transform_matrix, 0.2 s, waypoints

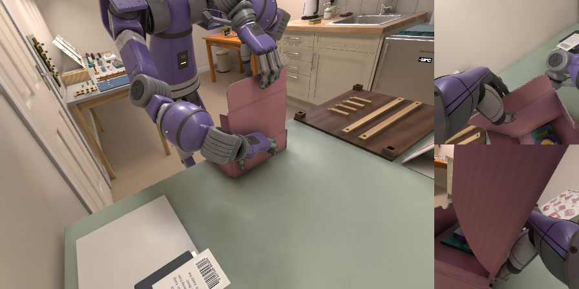R 530 -106 833, -23 29 -93, 19 95 25, 83, tips 14 -2 124, 21 96 125, 4 96 125, -13 97 122. L 524 -73 1062, 0 -1 -100, -99 12 0, 34, tips 15 -23 124, 21 -72 125, 4 -71 125, -12 -73 121. Base. Camera 906 -501 1261, -68 48 -56, 64 75 -14
right matrix: -0.954 0.189 -0.233 0.530 0.117 0.950 0.290 -0.106 0.276 0.249 -0.928 0.833; gripper: 0.083; thumb: 0.014 -0.002 0.124; index: 0.021 0.096 0.125; middle: 0.004 0.096 0.125; ring: -0.013 0.097 0.122
left matrix: -0.122 -0.993 0.003 0.524 -0.992 0.122 -0.011 -0.073 0.010 -0.004 -1.000 1.062; gripper: 0.034; thumb: 0.015 -0.023 0.124; index: 0.021 -0.072 0.125; middle: 0.004 -0.071 0.125; ring: -0.012 -0.073 0.121
base: 0.000 0.000 0.000

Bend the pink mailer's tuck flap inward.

right matrix: -0.954 0.189 -0.233 0.530 0.118 0.950 0.290 -0.105 0.276 0.250 -0.928 0.833; thumb: 0.016 -0.001 0.124
left matrix: -0.122 -0.993 0.004 0.524 -0.993 0.122 -0.010 -0.072 0.010 -0.005 -1.000 1.061; gripper: 0.027; thumb: 0.015 -0.027 0.124; index: 0.021 -0.068 0.125; middle: 0.004 -0.067 0.125; ring: -0.012 -0.069 0.121
